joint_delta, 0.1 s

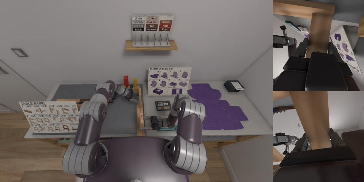R joints 19 79 41 71 -108 -87 -11, 301 -48 141, 0 100 1, -100 0 0, 70. L joints -4 78 18 49 -114 -62 -140, 532 -27 138, -8 -80 -59, 99 -10 1, 70. Torso joints 870. Base. Head -1 53. Camera 13 -3 937, 60 -1 -80, -2 -100 0

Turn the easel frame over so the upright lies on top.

R501499502502499500498490 L495475513521503522494518 T499 B500500500
